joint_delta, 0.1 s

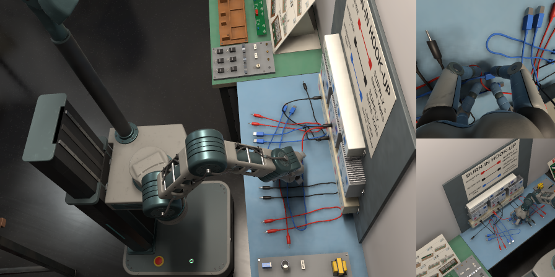R joints 61 -70 31 110 -23 30 -14, 517 31 24, 6 35 -94, 81 54 25, 34, tips 0 -26 157, 27 0 157, 0 28 157, -26 0 157. Torso joints 527. Base. Camera 469 -580 1377, -15 48 -87, 99 3 -16

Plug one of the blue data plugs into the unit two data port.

R492499495499498501512505t500495502i500500500m500500500r495500502 B500500500
